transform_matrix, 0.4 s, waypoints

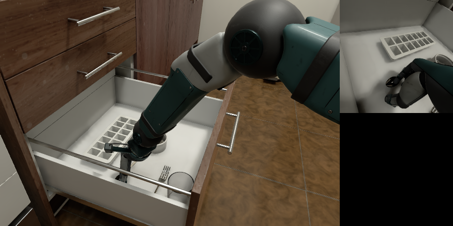R 679 -108 25, 0 41 -91, 64 -70 -32, 19, tips 15 23 125, 15 71 126, 6 43 74. Camera 337 252 625, 39 -72 -58, -86 -51 6
matrix: 0.765 0.644 0.001 0.679 0.586 -0.697 0.413 -0.108 0.267 -0.315 -0.911 0.025; gripper: 0.019; thumb: 0.015 0.023 0.125; index: 0.015 0.071 0.126; middle: 0.006 0.043 0.074

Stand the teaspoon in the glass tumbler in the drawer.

matrix: 0.707 0.707 -0.020 0.675 0.663 -0.653 0.365 -0.120 0.245 -0.271 -0.931 0.025; gripper: 0.032; thumb: 0.015 0.019 0.125; index: 0.013 0.087 0.126; middle: 0.005 0.043 0.074
